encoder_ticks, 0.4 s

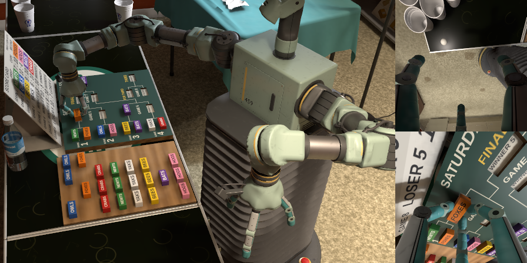R joints 69 74 -78 67 -117 101 -16, 419 -604 742, -5 11 -99, -91 40 9, 25, tips 0 -24 147, 14 12 144, -16 12 144. L joints 131 50 -116 84 -108 123 -102, 496 364 1044, 0 0 -100, 0 -100 0, 142, tips 0 82 147, 71 -41 147, -71 -41 147. Torso joints 243. Base. Camera 1122 836 1928, -52 -57 -63, -76 65 5
2828,2895,1165,2810,712,3193,1867,25,0,-24,147,14,12,144,-16,12,144,3537,2615,726,3005,817,3446,885,142,0,82,147,71,-41,147,-71,-41,147,243,0,0,2048

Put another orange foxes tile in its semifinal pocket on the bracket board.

2795,2927,1177,2906,688,3108,1975,11,0,-21,147,14,11,144,-15,11,144,3537,2614,726,3005,817,3446,885,142,0,82,147,71,-41,147,-71,-41,147,243,0,0,2048
